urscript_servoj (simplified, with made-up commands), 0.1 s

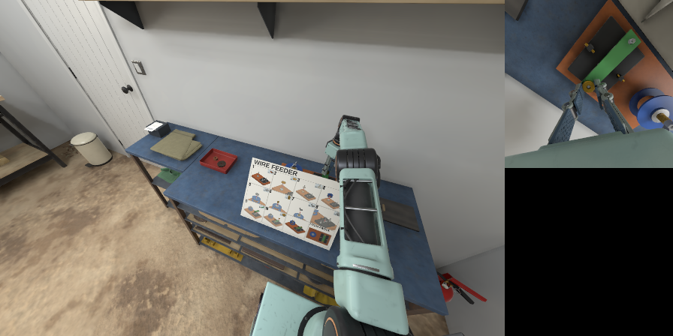R joints -7 77 -20 31 20 74 121, 731 25 887, 0 0 -100, -82 57 0, 26. Torso joints 404. Base. Camera -5 166 1542, 65 26 -71, 37 -93 0
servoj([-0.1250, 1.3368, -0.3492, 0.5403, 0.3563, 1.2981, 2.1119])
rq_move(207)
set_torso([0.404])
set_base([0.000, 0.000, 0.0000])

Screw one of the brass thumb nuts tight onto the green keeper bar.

servoj([-0.1431, 1.3376, -0.4068, 0.5499, 0.4062, 1.2958, 2.5622])
rq_move(255)
set_base([0.000, 0.000, -0.0001])
